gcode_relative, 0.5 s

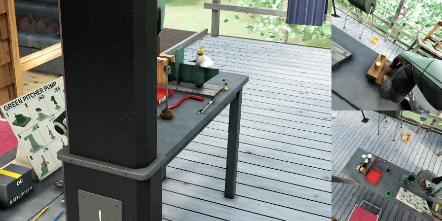R 297 266 789, 19 1 -98, 9 -100 0, 15, tips 22 32 129, 23 80 130, 8 53 90, -13 48 80. Base. Camera -1165 -638 1761, 84 39 -38, 43 -91 1

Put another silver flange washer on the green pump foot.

G91 G1 X-0.1 Y0.0 Z-0.4 A0.0 B0.0 C0.0 S6.3
M100 (thumb) 0.0 5.3 -0.7
M100 (index) 0.5 -7.9 -0.1
